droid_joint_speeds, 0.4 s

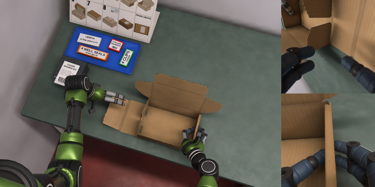R joints -3 -11 80 73 -41 23, 527 -130 898, 81 3 -59, 4 -100 0, 4, tips 0 -7 143, 12 14 146, -12 14 145. L joints 17 8 78 15 -81 -104, 534 214 951, 17 -79 -59, 5 61 -79, 37, tips 0 28 146, 12 -27 147, -12 -27 147. Torso joints 823. Base. Camera 140 -10 2218, 34 11 -94, 30 -95 0

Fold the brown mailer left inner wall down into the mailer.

[0.00, 0.00, 0.00, 0.00, 0.00, 0.00, 1.00, 0.000, 0.003, -0.003, 0.000, -0.003, -0.001, 0.000, -0.003, -0.001, 0.25, 0.13, -0.34, -0.12, 0.13, -0.15, 0.70, 0.000, 0.000, 0.000, 0.000, 0.000, 0.000, 0.000, 0.000, 0.000, 0.000, 0.000, 0.000, 0.000]
